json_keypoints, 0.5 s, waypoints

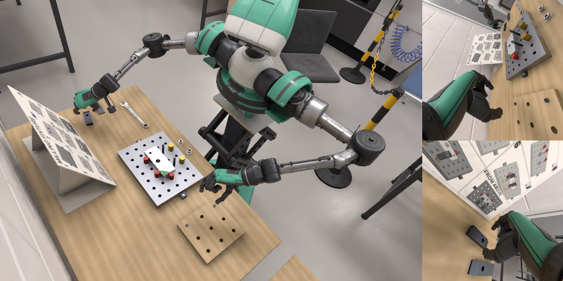R 584 -402 52, -8 -41 -91, 97 -24 3, 32, tips 15 14 124, 15 79 125, 6 44 74, -10 40 67, -22 39 60. L 452 278 150, 57 2 -82, -35 91 -22, 32, tips 15 -14 124, 15 -79 125, 6 -44 74, -10 -40 66, -21 -39 60. Base. Camera 850 564 970, -51 -43 -75, -75 64 14
{"right": {"points": [592.7, -353.1, 160.8, 558.2, -395.5, 50.9, 608.8, -408.1, 52.2], "thumb": [15.2, 14.0, 124.1], "index": [15.4, 78.9, 125.4], "middle": [6.0, 43.5, 74.4], "ring": [-10.0, 40.3, 66.6], "little": [-21.6, 39.4, 59.9]}, "left": {"points": [383.9, 275.9, 248.2, 442.9, 302.1, 143.7, 461.5, 254.4, 155.5], "thumb": [14.6, -13.9, 124.3], "index": [15.0, -78.9, 125.0], "middle": [6.4, -43.8, 74.3], "ring": [-9.8, -39.9, 66.1], "little": [-21.0, -38.7, 60.0]}, "base": [0.0, 0.0, 0.000]}

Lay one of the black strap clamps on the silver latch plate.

{"right": {"points": [591.9, -353.5, 152.1, 557.7, -396.2, 42.1, 609.0, -408.7, 43.7], "index": [15.3, 79.0, 125.4], "middle": [6.0, 43.7, 74.6], "ring": [-10.4, 40.9, 66.7], "little": [-21.2, 39.2, 60.5]}, "left": {"points": [383.6, 275.4, 248.5, 442.8, 301.6, 144.2, 461.1, 254.2, 155.7], "thumb": [14.7, -14.7, 124.3], "index": [15.1, -79.4, 124.9], "middle": [6.4, -43.8, 74.4], "ring": [-9.9, -40.0, 65.9], "little": [-20.7, -38.6, 59.9]}, "base": [0.0, 0.1, 0.001]}
